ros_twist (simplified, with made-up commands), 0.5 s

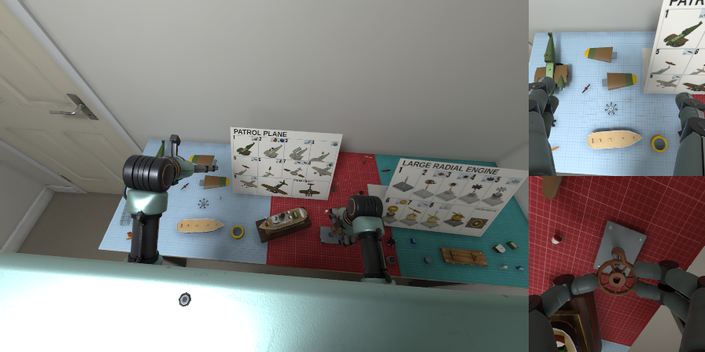R 366 -244 86, 3 2 -100, -92 -39 -4, 35, tips 0 -27 130, 12 24 131, -12 25 130. L 460 261 318, 61 6 -79, -2 -100 -9, 126, tips 0 75 145, 12 -74 147, -12 -74 147. Base. Camera 119 5 863, 51 4 -86, 8 -100 0

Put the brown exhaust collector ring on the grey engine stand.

right_twist: {linear: {x: 0.001, y: 0.001, z: -0.025}, angular: {x: 0.00, y: 0.00, z: 0.00}}
right_gripper: {position: 0.020}
right_thumb: {thumb_x: 0.000, thumb_y: 0.000, thumb_z: 0.000}
right_index: {index_x: 0.000, index_y: 0.000, index_z: 0.000}
right_middle: {middle_x: 0.000, middle_y: 0.000, middle_z: 0.000}
left_twist: {linear: {x: 0.000, y: 0.000, z: 0.000}, angular: {x: 0.00, y: 0.00, z: 0.00}}
left_gripper: {position: 0.126}
left_thumb: {thumb_x: 0.000, thumb_y: 0.000, thumb_z: 0.000}
left_index: {index_x: 0.000, index_y: 0.000, index_z: 0.000}
left_middle: {middle_x: 0.000, middle_y: 0.000, middle_z: 0.000}
cmd_vel: {linear: {x: 0.000, y: 0.000}, angular: {z: 0.000}}
